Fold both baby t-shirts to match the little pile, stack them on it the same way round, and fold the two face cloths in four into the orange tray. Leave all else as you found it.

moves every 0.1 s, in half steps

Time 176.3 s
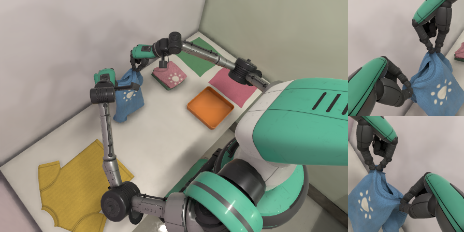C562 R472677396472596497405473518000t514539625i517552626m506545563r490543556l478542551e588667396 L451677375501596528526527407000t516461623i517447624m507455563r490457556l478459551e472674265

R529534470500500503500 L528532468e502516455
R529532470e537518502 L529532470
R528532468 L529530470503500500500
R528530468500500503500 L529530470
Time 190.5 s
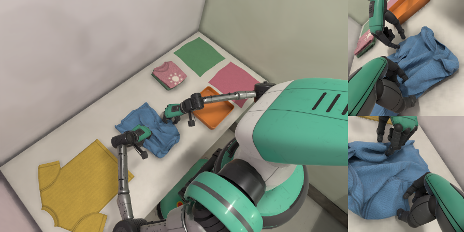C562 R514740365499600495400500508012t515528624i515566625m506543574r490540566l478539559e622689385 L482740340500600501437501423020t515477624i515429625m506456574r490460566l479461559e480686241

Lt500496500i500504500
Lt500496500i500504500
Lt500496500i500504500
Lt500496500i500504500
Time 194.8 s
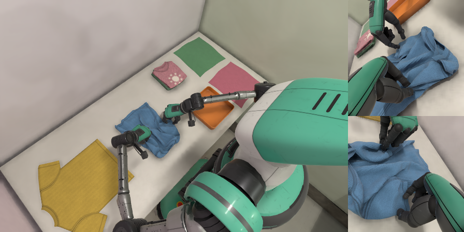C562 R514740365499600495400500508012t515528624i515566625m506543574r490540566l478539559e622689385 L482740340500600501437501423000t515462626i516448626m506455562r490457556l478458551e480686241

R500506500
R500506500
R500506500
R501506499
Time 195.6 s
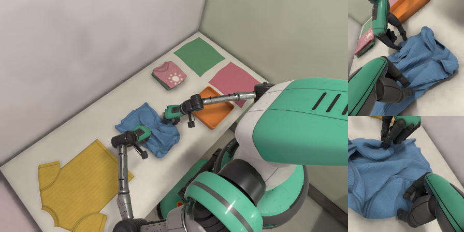C562 R514743365499600495400500508011t515528624i515566625m506543574r490540566l479539559e622690384 L482740340500600501437501423000t515462626i516448626m506455562r490457556l478458551e480686241

R500506500t501511497i501490497
R500506500i501493498m500500497r500500497
R500508500t500502500i500498500m500500497r500500497l500500498
R500508500t499497501i499503501m500500497l500500498
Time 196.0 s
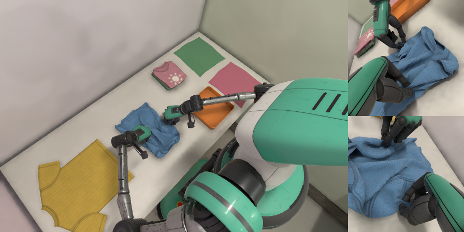C562 R514744365499600495400499508000t516538621i517556622m507543570r490540562l479539556e622690384 L482740340500600501437501423000t515462626i516448626m506455562r490457556l478458551e480686241

R501508499t499496502i499504502m500500497r500500497l500500498
Ri499505502r500501498l500501498
Rt499495502i499505502r500502500l500501500
Rt500495502m500500502r500501502l500500501
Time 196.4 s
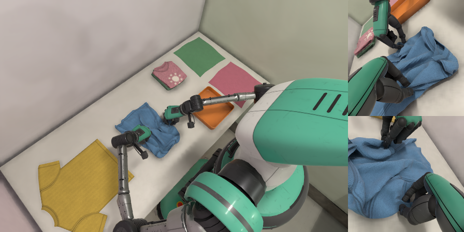C562 R514744365499600495400499508000t515537622i516558623m507543567r490541560l479540554e622690384 L482740339500600501437501423000t515462626i516448626m506455562r490457556l478458551e480686241

Rm500500503l500500502
Rm500500503r500499503l500499502
Rt500500501i500500501m500500503l501500502
R503508500t501506498i501493498m499500500r499500500l501500500
R504506501t501513495i502487495m500500497r500501498l500501498
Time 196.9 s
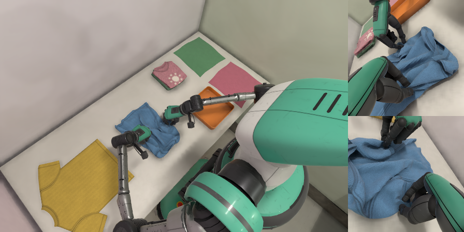C562 R514744365499600495400499508000t515538623i516557624m507543571r490540563l479540557e622690384 L482740339500600501437501423000t515462626i516448626m506455562r490457556l478458551e480686241

Rt502514495i503486495r500500497l500500498
Rm500500497r500500497l500500498
Rm500500497r500500497l500501498
Rt501514495i501487495m500500497
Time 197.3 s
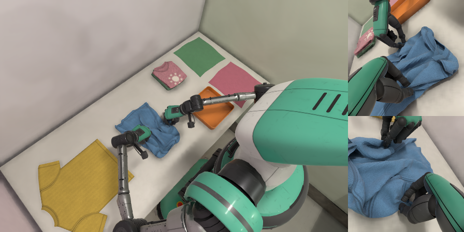C562 R514744365499600495400499508000t516539622i518555624m506543567r490541559l478540554e622690384 L482740340500600501437501423000t515462626i516448626m506455562r490457556l478458551e480686241

Rm500500497r500501498l500501498
Rm500501498r500501498l500501498
Ri502486495
R501506501t501515495m500501499r499501499 L500500500
Rr499501499
Ri503485494
Rt502516494r500501499
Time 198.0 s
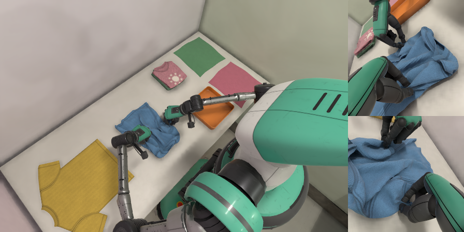C562 R514743365499600495400499508000t516539623i518555624m507545563r490543556l478542551e622690384 L482740339500600501437501423000t515462626i516448626m506455562r490457556l478458551e480686241

hold
hold
hold
R501506499
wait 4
R503496500 L500490497499498501500
R506486500499502499500 L501480496499496501500
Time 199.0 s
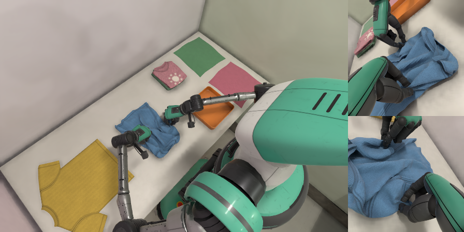C562 R514743365499600495400500508000t516539623i518555624m507545563r490543556l478542551e622690384 L482738339500600500437500422000t515462626i516448626m506455562r490457556l478458551e480686241

R509474503500506500500t501517493 L500470494500494500500
R511466503500508500500i501484493 L500466489500490500500
R513464501500508500500 L498464484500488500500
R517464503500508497500 L497466480500488500500
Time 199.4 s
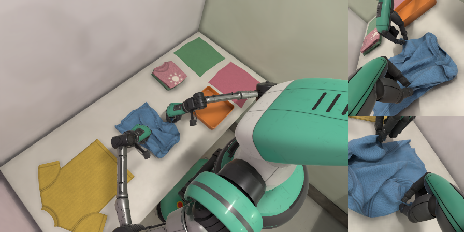C562 R516736366499600495401500514000t515539623i516555624m507545563r490543556l478542551e624689385 L482732337500600500443500418000t515462626i516448626m506455562r490457556l478458551e479683237

R520470502500512497500 L494474477500482500500
R523476502500516500500 L494482475499476499500
R527482501500520500500 L490488470499470499500
R530484501500520500500 L488488466500468500500
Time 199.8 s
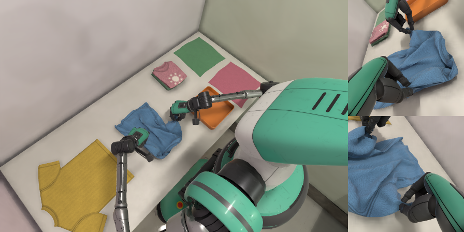C562 R521732366499600495403500525000t515539623i516555624m507545563r490543556l478542551e628688385 L480728331500600500458500409000t514462626i516448626m506455562r490457556l478458551e479679229

R530488501500520500500 L487490465500470500500
R530492501501518499500 L487494465500474500500
R524494501501514499500 L487498471500478500500
R518496501500510500500 L488500478500482500500
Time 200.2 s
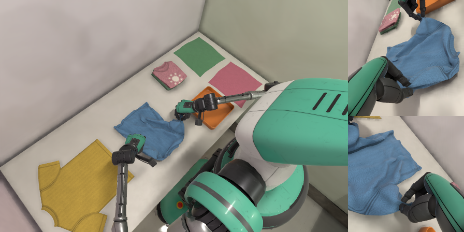C562 R527730367498600495407500537000t515539623i516555624m507545563r490543556l478542551e633687384 L478727325500600500475500403000t514462626i516448626m506455562r490457556l478458551e480673220

R510500501500506500500 L493498487
L497500494
hold
hold
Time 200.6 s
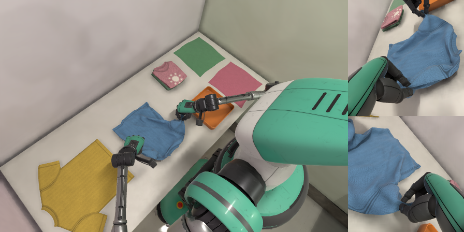C562 R528730367498600495408500538000t515539623i516555624m507545563r490543556l478542551e634687384 L477727323500600500478500403000t514462626i516448626m506455562r490457556l478458551e480671218

hold
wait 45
R506498500500502500500 L499500496500496500500
R511500500500504500500 L497502489500492500500
R516500501500506500500 L494504483500488500500
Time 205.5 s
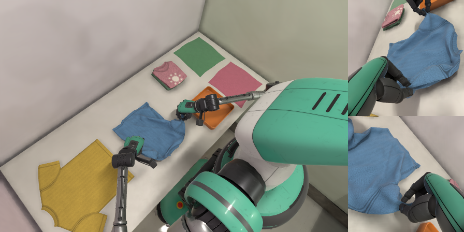C562 R529730367498600495408500539000t515539623i516554624m507545563r490543556l478542551e635686384 L477727323500600500480500402000t514462626i516448626m506455562r490457556l478458551e480670217

R518502501501508499500 L491504480500486500500
R521502501501510499500 L491506478500484500500
R521502501501512499500 L493508476500482500500
R521504501501512499500 L493510476500480500500
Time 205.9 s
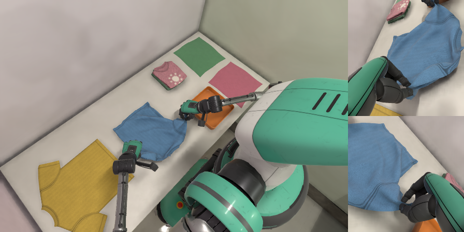C562 R533730368498600496411500546000t515539623i517554624m507545563r490543556l478542551e638686383 L476728318500600500491500400000t514462626i516448626m506455562r490457556l478458551e481665212

R521504501501512499500 L491512478500480500500
R521506501500512500500 L491512478499482499500
R521506501500510500500 L491512478499482499500
R520508500501510499500 L490512479499482501500
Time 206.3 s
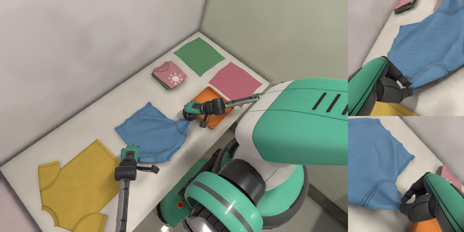C562 R537732368498600496415500553000t515539623i517554624m507545563r490543556l478542551e641685382 L474731314501600500504500400000t514462626i516448626m506455562r490457556l478458551e481660209

R518508501503510497500 L491514480499484501500
R517512500503510497500 L491516480500486500500
R517514500503508497500 L493518482500486500500
R517514500503508497500 L493518485500486500500
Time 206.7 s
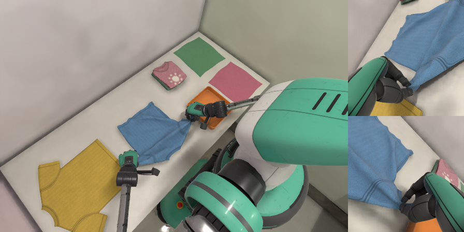C562 R541734368500600498419501558000t515539623i517554624m507545563r490543556l478542551e643685381 L472734310500600500515500401000t514462626i516448626m506455562r490457556l478458551e482656207

R514514500503506497500 L494516486500488500500
R511512500501506499500 L494512489500490500500
R507510501 L494510492500492500500
hold
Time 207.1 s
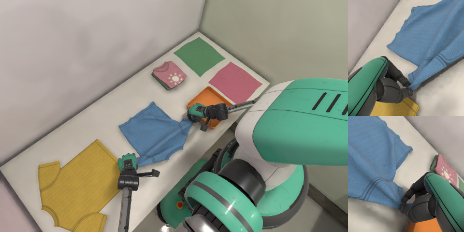C562 R543736368500600499421501562000t515539623i517554624m507545563r490543556l478542551e645685379 L471737307500600500523500403000t513462625i516448626m506455562r490457556l478458551e482656206

R503502500500502500500 L500502497
hold
hold
L500500500
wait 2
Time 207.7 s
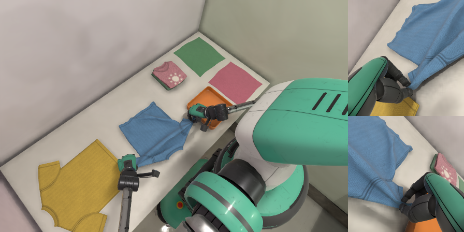C562 R543737368500600499422501562000t515539623i517554624m507545563r490543556l478542551e645685379 L471737307500600500523500403000t513462625i516448626m506455562r490457556l478458551e482656206

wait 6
R497502500 L499502501
R494504503 L499504504
R493506504 L497506506
R492508506 L496508507
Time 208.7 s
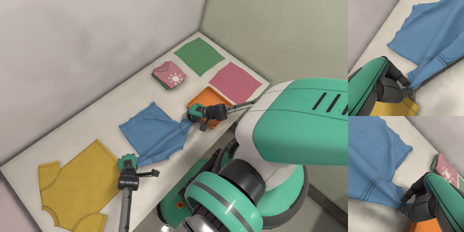C562 R542738369501600499422501562000t515539623i517554624m507545563r490543556l478542551e644686379 L471738308500600500523500403000t513462625i516448626m506455562r490457556l478458551e483658206

R490510504 L496508510
R489512506 L496508513e500518508
R487510504 L495510511
R487510507 L495510511
